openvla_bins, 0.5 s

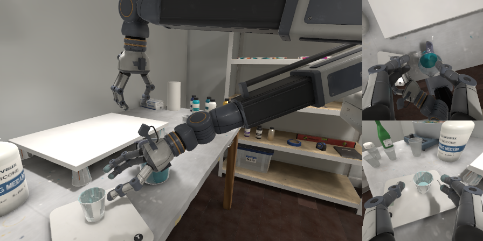R -154 138 427, -84 49 -22, -39 -26 88, 73, tips 0 -46 146, 12 44 147, -12 45 146. L -141 -54 564, -11 92 37, 72 -18 67, 51, tips 0 35 145, 12 -33 147, -12 -33 147. Camera 353, 1 -96 -28

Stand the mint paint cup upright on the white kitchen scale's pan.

137 80 118 128 127 127 149 128 128 128 128 128 128 128 128 128 128 128 128 128 128 128 104 128 128 128 128 128 128 128 128 128
